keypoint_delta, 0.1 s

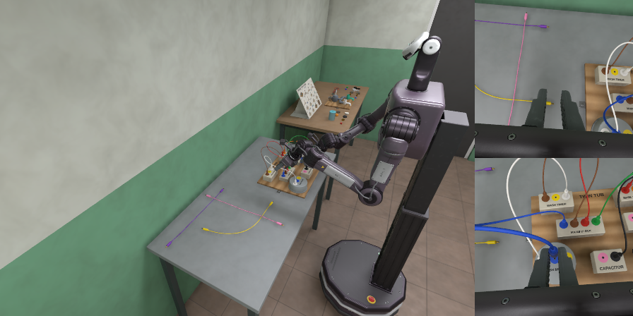R 348 871 1258, -52 79 33, 52 -1 85, 11. L 181 823 1128, -53 79 31, 52 1 86, 19. Base. Camera 1095, -2 56 83, 100 4 0

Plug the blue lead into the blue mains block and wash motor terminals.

R491552506501500503496500495 L500500501499500499500499499 B500500500
